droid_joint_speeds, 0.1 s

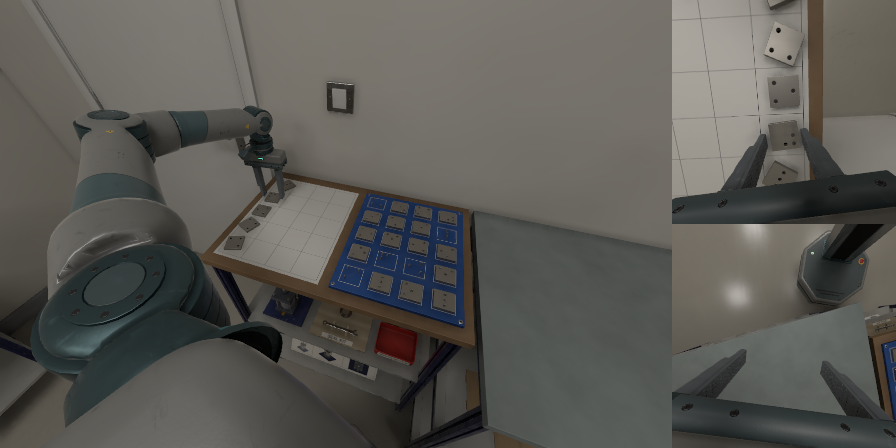R joints -31 135 29 113 123 -67 40, 519 -343 252, 0 0 -100, 0 100 0, 128. L joints 87 84 -100 79 -88 77 -154, 479 720 24, 0 0 -100, -51 86 0, 58. Torso joints 731. Base. Head 44 44. Camera 113 58 579, 51 49 -70, 69 -72 0

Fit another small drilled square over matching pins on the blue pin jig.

[0.00, 0.00, 0.00, 0.00, 0.00, 0.00, 0.00, 0.00, -0.03, 0.00, 0.00, 0.00, 0.00, -0.04, 0.01, 0.55, 0.000, 0.000, 0.000, 0.00, 0.00, 0.00]
